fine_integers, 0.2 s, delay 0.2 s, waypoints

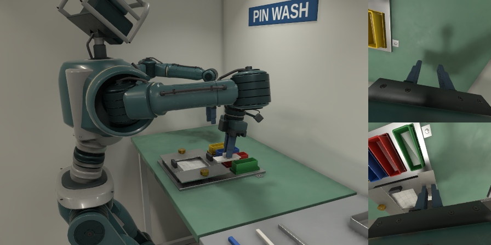R 401 -129 99, -18 2 -98, -5 -100 -1, 11. L 528 260 104, 1 1 -100, 2 100 1, 40. Base. Camera -78 -988 484, 34 90 -27, 93 -36 -4
40054,-12941,9930,-31167,717,2785,1072,52830,25992,10430,260,31328,128,3974,0,0,0

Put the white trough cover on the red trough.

46698,-6340,8983,-31087,1190,2541,0,53004,26412,10351,264,31339,198,3974,3,3,-8
